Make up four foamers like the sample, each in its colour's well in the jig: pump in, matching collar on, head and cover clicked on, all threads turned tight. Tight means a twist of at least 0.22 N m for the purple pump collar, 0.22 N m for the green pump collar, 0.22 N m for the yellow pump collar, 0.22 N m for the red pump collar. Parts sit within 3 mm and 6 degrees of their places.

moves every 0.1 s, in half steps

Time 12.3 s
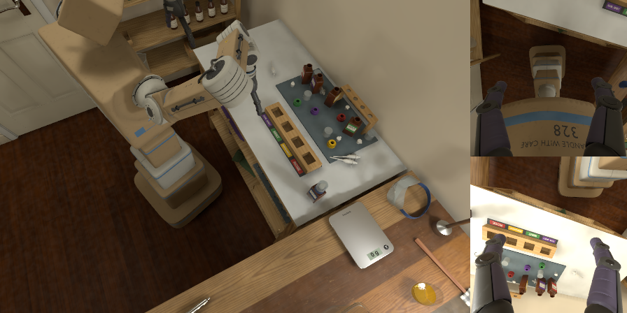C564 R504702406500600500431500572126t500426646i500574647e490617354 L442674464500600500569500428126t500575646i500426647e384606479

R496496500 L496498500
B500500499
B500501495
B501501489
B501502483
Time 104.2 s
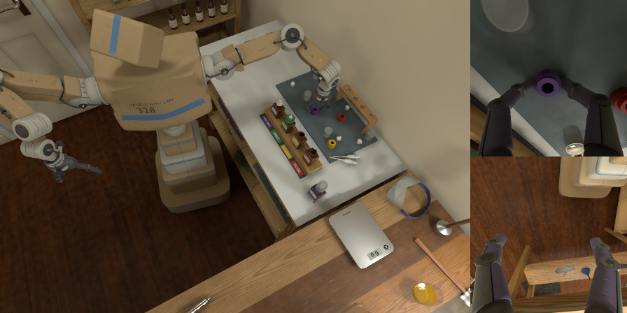C564 R342737343500600500597500525126t500426646i500574647e307648384 L595777449500600500600500498038t500526646i500472647e548684470

L493448501500496500500t500489496i500518494
L480426499500476500500t500487496i500520493
L466418496500454500500t500487496i500519494
L460424495500434500500e474452520
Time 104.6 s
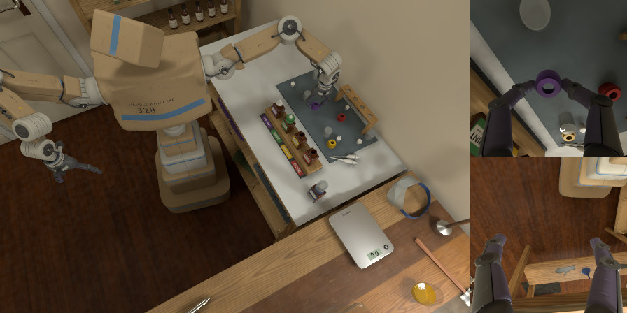C564 R342737343500600500597500525126t500426646i500574647e307648384 L591765448500600500599500513035t500526645i500474646e545676473

L455434495500420500500e471450516
L454444494500414500500e471456516
L450446492499412502500e471458516
L449450494499414502500e468458513
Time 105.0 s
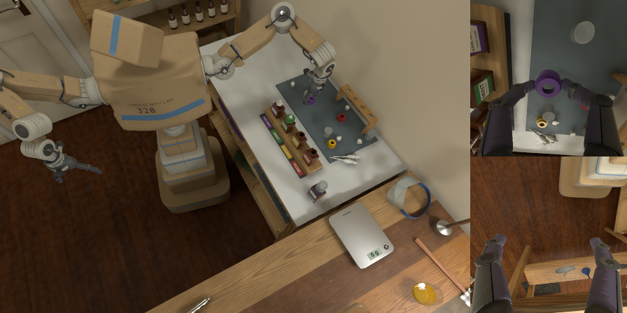C564 R342737343500600500597500525126t500426646i500574647e307648384 L582752447501600500574499567035t500526645i500474646e539667477

L447454493499414502500e468462515
L443458493499414502500e468464515
L439458491499414502500e469474520
L439464491499416502500e475486523
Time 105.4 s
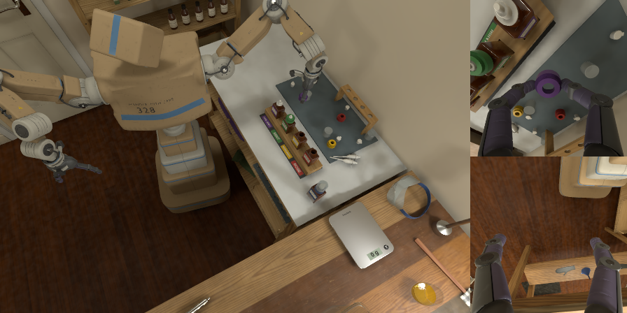C564 R342737343500600500597500525126t500426646i500574647e307647383 L571744445501600500522499598035t500526645i500474646e532659481

L438470490499414502500e472482519
L435476491499414502500e473482517
L431480489499414502500e477492522
L429486490499420502500e483502525
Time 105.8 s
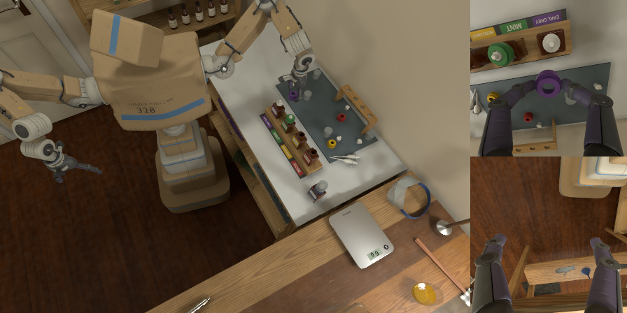C564 R342737343500600500597500525126t500426646i500574647e307647383 L558739443501600500461500592035t500526645i500474646e526656486

L431494489499434502500
L446506492499458502500
L462516496499480502500
L481514497
